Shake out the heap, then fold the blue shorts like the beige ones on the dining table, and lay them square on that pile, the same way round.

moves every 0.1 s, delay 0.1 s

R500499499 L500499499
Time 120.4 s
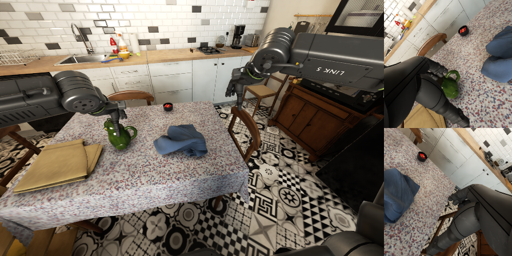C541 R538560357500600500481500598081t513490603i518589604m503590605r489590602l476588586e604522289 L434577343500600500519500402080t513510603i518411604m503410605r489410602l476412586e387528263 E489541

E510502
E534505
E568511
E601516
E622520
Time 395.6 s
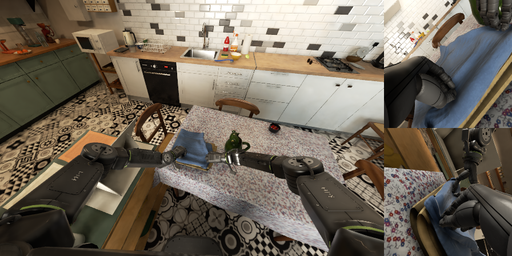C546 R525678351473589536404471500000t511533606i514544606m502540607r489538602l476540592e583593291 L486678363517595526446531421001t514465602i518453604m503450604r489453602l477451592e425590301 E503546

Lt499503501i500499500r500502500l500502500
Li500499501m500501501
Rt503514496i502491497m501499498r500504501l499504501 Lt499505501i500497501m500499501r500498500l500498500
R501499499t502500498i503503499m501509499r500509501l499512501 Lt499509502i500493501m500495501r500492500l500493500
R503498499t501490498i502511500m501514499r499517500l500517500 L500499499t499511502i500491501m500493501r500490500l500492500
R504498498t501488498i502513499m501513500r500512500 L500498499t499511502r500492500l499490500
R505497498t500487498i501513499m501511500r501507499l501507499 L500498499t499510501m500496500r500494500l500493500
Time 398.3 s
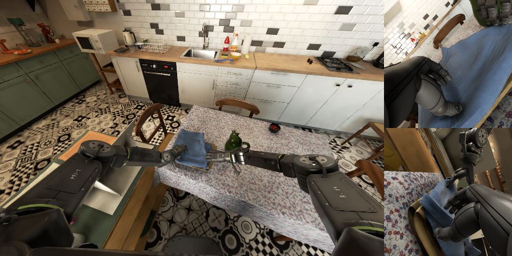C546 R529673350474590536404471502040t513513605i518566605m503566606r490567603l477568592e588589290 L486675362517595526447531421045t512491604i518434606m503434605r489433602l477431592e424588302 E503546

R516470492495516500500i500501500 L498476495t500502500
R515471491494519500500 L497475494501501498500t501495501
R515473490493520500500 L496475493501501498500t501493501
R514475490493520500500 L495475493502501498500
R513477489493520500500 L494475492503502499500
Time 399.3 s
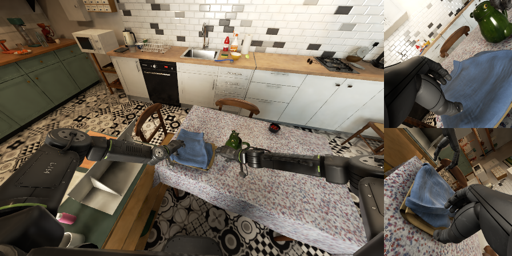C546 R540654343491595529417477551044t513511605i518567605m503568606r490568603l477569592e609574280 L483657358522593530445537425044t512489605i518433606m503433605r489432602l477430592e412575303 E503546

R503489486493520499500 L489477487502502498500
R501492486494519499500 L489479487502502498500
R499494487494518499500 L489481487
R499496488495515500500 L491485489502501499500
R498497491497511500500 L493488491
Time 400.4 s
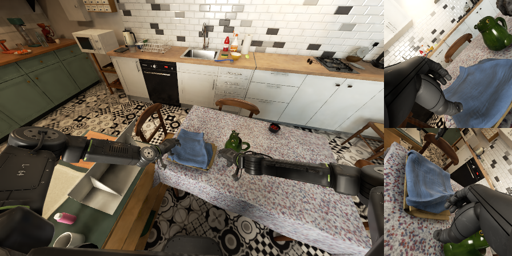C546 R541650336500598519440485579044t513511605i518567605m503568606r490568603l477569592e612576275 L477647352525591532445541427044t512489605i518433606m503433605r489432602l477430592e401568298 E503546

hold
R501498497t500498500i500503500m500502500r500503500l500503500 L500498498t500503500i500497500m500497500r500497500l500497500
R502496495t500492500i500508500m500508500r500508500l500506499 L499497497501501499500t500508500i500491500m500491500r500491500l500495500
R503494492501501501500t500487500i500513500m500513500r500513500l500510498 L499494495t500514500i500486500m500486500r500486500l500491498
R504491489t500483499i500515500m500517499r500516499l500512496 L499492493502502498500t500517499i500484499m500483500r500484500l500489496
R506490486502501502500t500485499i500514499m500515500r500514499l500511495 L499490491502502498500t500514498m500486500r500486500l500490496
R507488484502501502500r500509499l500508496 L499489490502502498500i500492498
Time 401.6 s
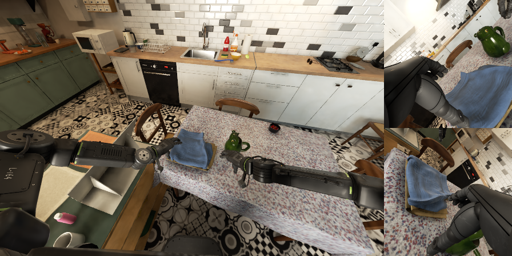C546 R545644329497597522442480579081t513490603i518589604m503589606r490590602l476587586e618574266 L477641347529589535444545431080t512510603i518411604m503411606r489410602l476412586e396567294 E503546

R508488483502502502500 L499488490503502498500
R507488484502502502500 L499489490502502498500
R506489485 L499490491502502498500
R505490488501501502500 L499492492
R504493490 L499493494501502499500
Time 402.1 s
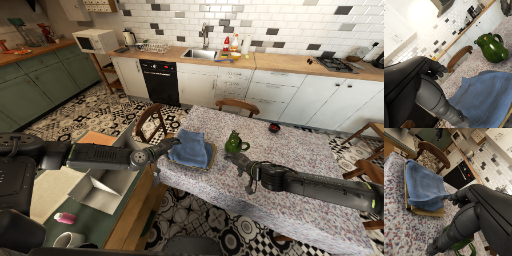C546 R548640323495597525445477580081t513490603i518589604m503590606r490590602l476588586e622572259 L477637344532587536443549434080t512510603i518411604m503411606r489410602l476412586e393566291 E503546

hold
R501498496
hold
hold
hold
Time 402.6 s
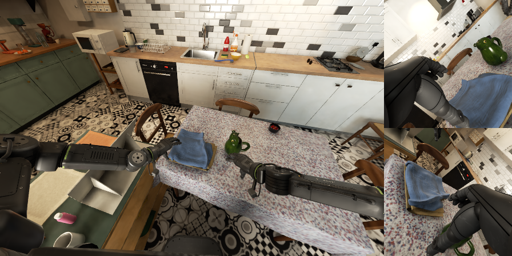C546 R549638321494597526445476580081t513490603i518589604m503590606r490590602l476588586e624571256 L477635343534587537442550436080t512510603i518411604m503411606r489410602l476412586e391565290 E503546

hold
hold
hold
hold
hold
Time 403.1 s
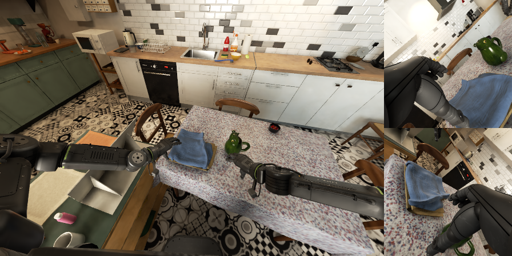C546 R549638321494597525445476580081t513490603i518589604m503590606r490590602l476588586e624571256 L477635343534587537442550436080t512510603i518411604m503411606r489410602l476412586e391565290 E503546

hold
hold
hold
hold
hold
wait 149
done
